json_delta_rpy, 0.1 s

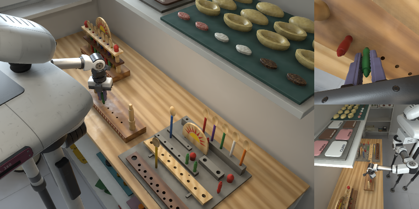R 595 256 84, 0 0 -100, 55 -83 0, 14. Base. Camera -81 -675 1101, 55 47 -69, 65 -76 0

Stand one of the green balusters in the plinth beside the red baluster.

{"arm": {"position": {"x": -0.9, "y": 0.4, "z": -2.7}, "grip": 0.00}}
